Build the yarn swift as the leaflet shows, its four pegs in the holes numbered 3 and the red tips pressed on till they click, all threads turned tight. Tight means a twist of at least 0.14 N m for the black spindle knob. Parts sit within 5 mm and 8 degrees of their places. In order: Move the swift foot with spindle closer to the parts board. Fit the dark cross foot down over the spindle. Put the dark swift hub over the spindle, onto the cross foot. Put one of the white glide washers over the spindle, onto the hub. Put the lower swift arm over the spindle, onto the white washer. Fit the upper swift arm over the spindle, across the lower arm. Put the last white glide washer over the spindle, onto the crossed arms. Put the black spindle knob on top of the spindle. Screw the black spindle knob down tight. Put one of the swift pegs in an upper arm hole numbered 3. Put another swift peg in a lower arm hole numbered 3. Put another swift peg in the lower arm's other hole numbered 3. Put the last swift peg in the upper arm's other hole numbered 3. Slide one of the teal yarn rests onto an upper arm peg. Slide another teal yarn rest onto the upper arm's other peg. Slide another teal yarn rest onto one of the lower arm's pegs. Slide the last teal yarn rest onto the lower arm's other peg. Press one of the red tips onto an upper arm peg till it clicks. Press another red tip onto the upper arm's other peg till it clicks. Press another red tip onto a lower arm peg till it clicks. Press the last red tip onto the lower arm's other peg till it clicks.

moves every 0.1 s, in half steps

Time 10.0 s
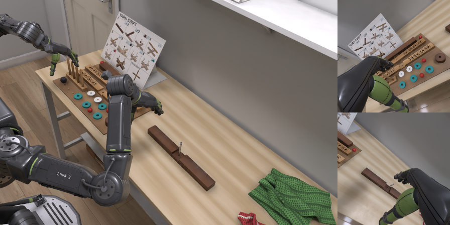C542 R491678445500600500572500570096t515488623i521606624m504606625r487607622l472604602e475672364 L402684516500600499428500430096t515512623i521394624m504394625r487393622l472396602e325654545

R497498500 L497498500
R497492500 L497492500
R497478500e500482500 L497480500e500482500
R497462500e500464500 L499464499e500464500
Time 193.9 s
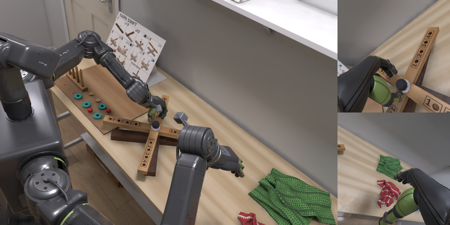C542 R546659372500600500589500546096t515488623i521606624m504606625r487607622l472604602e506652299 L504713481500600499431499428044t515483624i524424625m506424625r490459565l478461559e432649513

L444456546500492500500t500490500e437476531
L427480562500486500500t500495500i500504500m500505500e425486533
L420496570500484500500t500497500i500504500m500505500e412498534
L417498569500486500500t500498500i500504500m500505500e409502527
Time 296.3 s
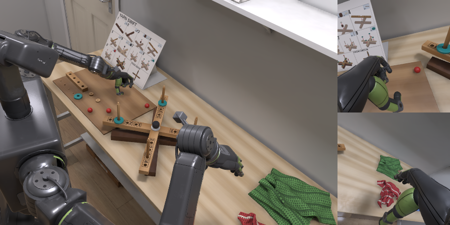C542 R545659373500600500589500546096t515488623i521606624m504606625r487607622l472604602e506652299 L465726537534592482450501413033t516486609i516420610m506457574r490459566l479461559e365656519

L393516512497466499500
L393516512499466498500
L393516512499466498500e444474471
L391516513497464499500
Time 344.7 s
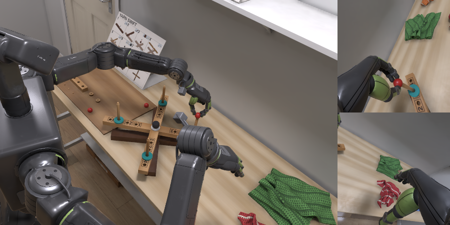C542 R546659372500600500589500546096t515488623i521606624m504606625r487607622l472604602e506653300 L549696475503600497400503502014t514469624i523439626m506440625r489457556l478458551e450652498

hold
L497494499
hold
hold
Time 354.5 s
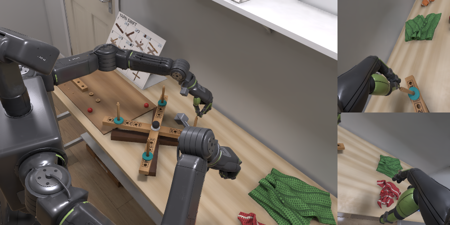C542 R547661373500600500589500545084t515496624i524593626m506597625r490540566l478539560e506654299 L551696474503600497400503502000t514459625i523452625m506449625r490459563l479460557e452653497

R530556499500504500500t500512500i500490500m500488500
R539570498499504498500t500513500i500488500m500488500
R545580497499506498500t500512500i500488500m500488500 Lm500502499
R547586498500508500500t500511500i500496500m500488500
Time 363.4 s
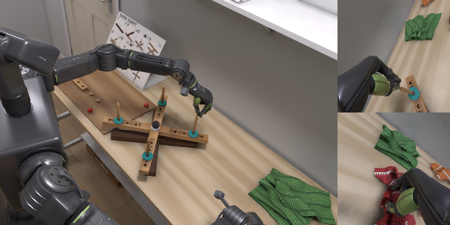C542 R588739371500600500588500548018t515523624i515570625m506544575r490540566l478539560e507680312 L551696474503600497400503502000t514460625i524452625m507450626r490460564l478461558e452653497

R496502502
R498506501
R498508501
R498508501
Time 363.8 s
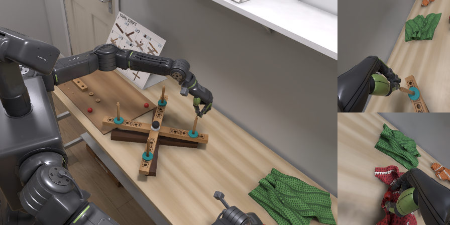C542 R588740371500600500588500548018t515523624i515570625m506544575r490540566l478539560e507680313 L551696474503600497400503502000t514460625i524452625m507450626r490460564l478461558e452653497

R498506501
R498506501
R498506501 Lt501496499
R497504499
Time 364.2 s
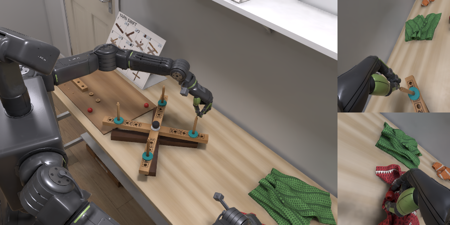C542 R588743371500600500588500548018t515523624i515570625m506544575r490540566l478539560e507681313 L551696474503600497400503502000t514460625i524452625m507450626r490460564l478461558e452653497

hold
hold
R496498502 Lt500497499
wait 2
Rt500506500i500496500
hold
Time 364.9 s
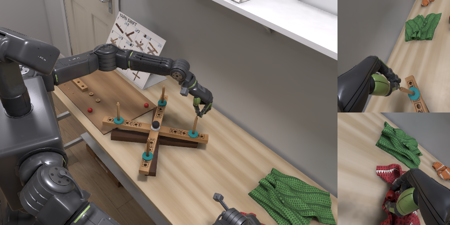C542 R588743371500600500588500548017t515524624i515569625m506544575r490540566l478539560e507681313 L551696474503600497400503502000t514459625i524452625m507450626r490460564l478461558e452653497

Ri500495500
Rt500504500i500495500
Rt500504500i500495500
Ri500495500
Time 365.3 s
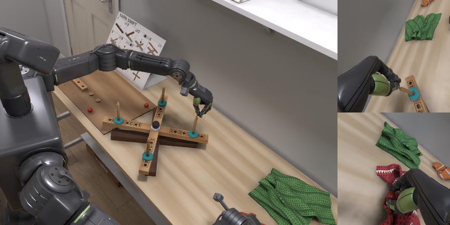C542 R588743371500600500588500548009t515530625i515564626m506544575r490540566l478539560e507681313 L551696474503600497400503502000t514459625i524452625m507450626r490460564l478461558e452653497

Rt500502499i500497499 Lt501496499i500499500
Rt500507498i501492498m500500498r500500498l501500498
Rt500509497i501490497m500500497r500500497
Rl501501497
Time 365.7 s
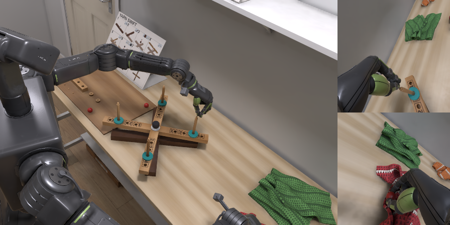C542 R588743371500600500588500548007t515531624i515562625m506544573r490540565l479539558e507681313 L551696474503600497400503502000t515459625i523452625m507450626r490460564l478461558e452653497

Rm500500497r500500497
Rt500509498m500500497r500500497l501500498 Lt500496499
Rt501509498m500500497l500500498
Rm500500497r500500497l500500498
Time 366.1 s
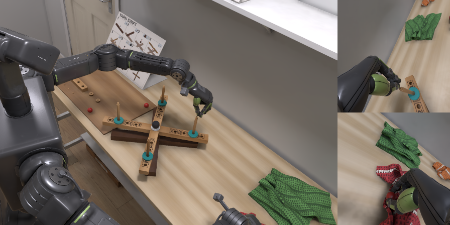C542 R588743371500600500588500548007t515531624i515562625m506544570r490540561l479540555e507681313 L551696474503600497400503502000t514459625i523452625m507450626r490460564l478461558e452653497

Rm500500497l500500498
Ri502491498m500500497r500501497l500501498 Li501498500
hold
Ri501492498m500500497r500501498l500501498 Lt500497499
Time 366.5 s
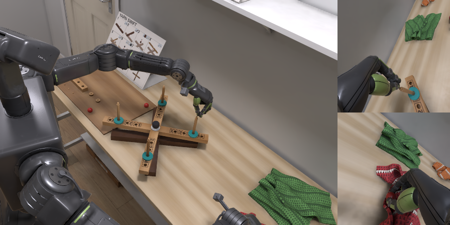C542 R588743371500600500588500548006t515532624i516561625m506544567r490540559l478540553e507681313 L551696474503600497400503502000t514459625i524452625m507450626r490460564l478461558e452653497

Rt500505499i500495499r500501499
Ri500496499m500500499r500501500l501500500
Rm500500502r500501502l501500502
hold
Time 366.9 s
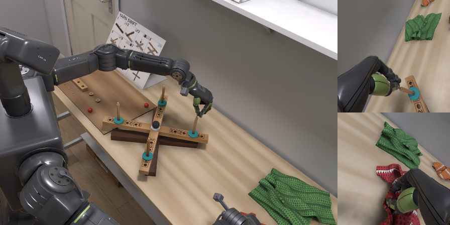C542 R588743371500600500588500548007t515531624i516561626m506544565r490542558l479541553e507681313 L551696474503600497400503502000t514460625i524452625m507450626r490460564l478461558e452653497

Rm500500503l500499502
hold
Li500498500
hold
hold
Lt501496499
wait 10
R498480501
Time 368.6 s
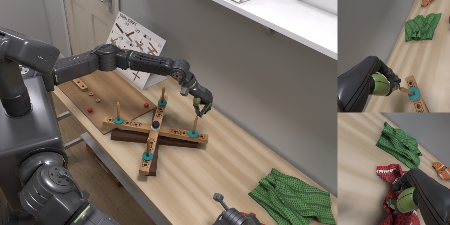C542 R588743371500600500588500548006t515531624i516561626m506544568r490542560l479540554e507681313 L551696474503600497400503502000t514459625i523452625m507450626r490460564l478461558e452653497

R496460502
R487442515502498499500 Lt500497499
R474436530503492497500
R454454552506484495500
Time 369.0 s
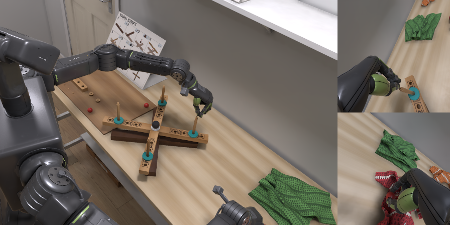C542 R585733375501600501587498550006t515532624i516561626m506544568r490542560l479540554e507678311 L551696474503600497400503502000t514460625i523452625m507450626r490460564l478461558e452653497

R435480570509478491500
R427496580509476491500 Lt500496499
R428498582509476491500
R429498584509474491500
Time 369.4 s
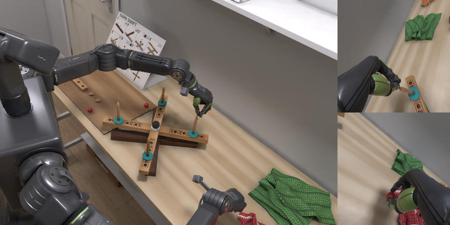C542 R571731391507599508576489564006t515532624i516561626m506544568r490542560l479540554e505680309 L551696474503600497400503502000t514460625i523452625m507450626r490460564l478461558e452653497

R427500580511474490500
R427504580511472490500 Li501498500
R427510580511472490500
R429520579511474490500
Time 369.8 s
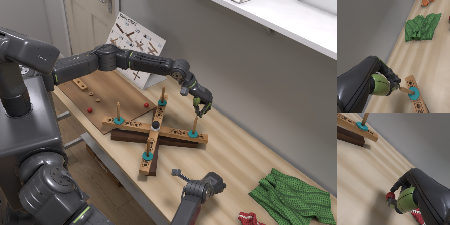C542 R558732406511598516563480575006t515532624i516561626m506544568r490542560l479540554e504685312 L551696474503600497400503502000t514459625i523452625m507450626r490460564l478461558e452653497

R432530576510478493500 Lt500497499
R439536568508480494500
R448536559506482493500
R460532543505488496500
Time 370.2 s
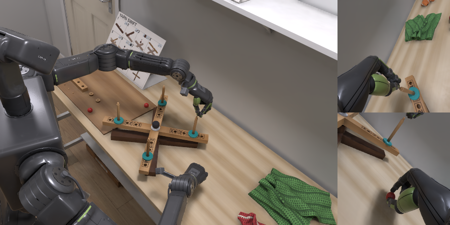C542 R545738422513596525549472583006t515532624i516561626m506544568r490542560l479540554e503692319 L551696474503600497400503502000t514460625i524452625m507450626r490460564l478461558e452653497

R473520528505492496500
R486510513
Rt501504499r500499501
hold
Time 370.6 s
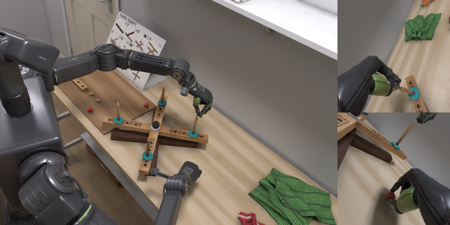C542 R541743428514595527544469584006t515532624i516561626m506544568r490542560l479540554e501695321 L551696474503600497400503502000t514460625i524452625m507450626r490460564l478461558e452653497

hold
hold
hold
R499498498 Lt501497499
hold
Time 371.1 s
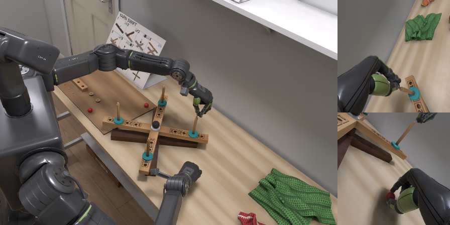C542 R541743427514595527544469584007t515531624i516561626m506544568r490541560l479540555e502695321 L551696474503600497400503502000t514460625i524452625m507450626r490460564l478461558e452653497

hold
Lt500496499i500498500
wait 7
R497500499
R497504499
R497506499
R496506502
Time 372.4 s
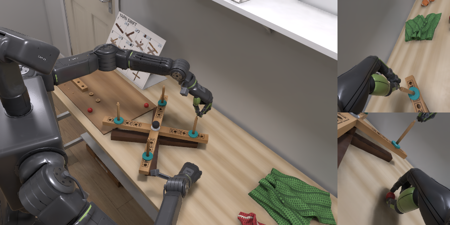C542 R541744427514595527544469584007t515531624i516561626m506544568r490541560l479540555e501696321 L551696474503600497400503502000t514460625i523452625m507450626r490460564l478461558e452653497

R496506502
R497496499
hold
hold
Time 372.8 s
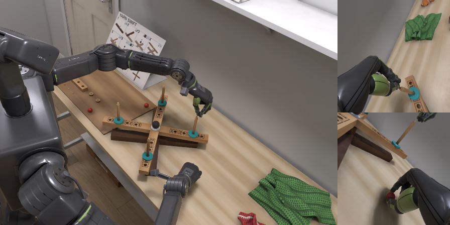C542 R541744427514595527544469584006t515532624i516561626m506544568r490541560l479540555e501696321 L551696474503600497400503502000t514460625i523452625m507450626r490460564l478461558e452653497

R498498501
hold
hold
hold
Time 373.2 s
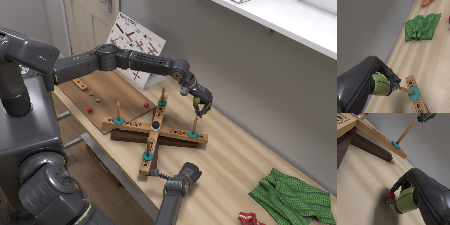C542 R541744427514595527544469584006t515532624i516561626m506544568r490541560l479540555e501696321 L551696474503600497400503502000t514459625i524452625m507450626r490460564l478461558e452653497

hold
hold
hold
hold
hold
hold
hold
Li501498500
hold
hold
Lt500497499
hold
hold
hold
hold
hold
hold
hold
hold
Lt501496499
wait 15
Lt500497499
R498500501
R498502501
R497498499
Rt499504499i501494498
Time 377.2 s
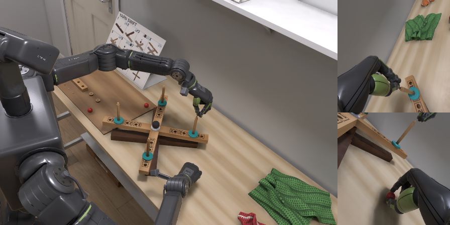C542 R541744427514595527544469584006t516532624i516562626m506544568r490541560l479540555e501696321 L550696474503600497400503502000t514460625i524452625m507450626r490460564l478461558e452653497

R498498501
hold
hold
Lt501496499
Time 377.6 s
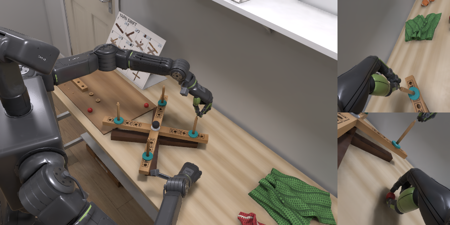C542 R541744427514595527544469584006t515531624i516561625m506544568r490541560l479540555e501696321 L551696474503600497400503502000t514460625i524452625m507450626r490460564l478461558e452653497

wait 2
Rt500503499i500497499
Rt500501500i500499500 Li500498500
R497496499t500498500i500502500
Rt500496500i500504500
